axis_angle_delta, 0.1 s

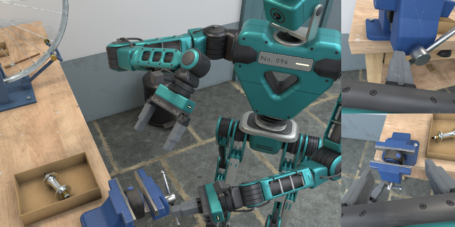R 466 -275 246, 64 -30 -71, -43 -90 0, 94. L 520 -198 35, 43 -88 -21, -90 -44 0, 0. Camera 1047 -21 841, -73 -26 -64, -33 94 -1

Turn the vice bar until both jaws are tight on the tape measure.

right position: 0.2 0.0 -0.1; rotation: 0.20 0.97 -0.14 0.1
left position: -3.5 -2.8 -3.0; rotation: 0.94 0.34 0.07 2.2; gripper: 0.1
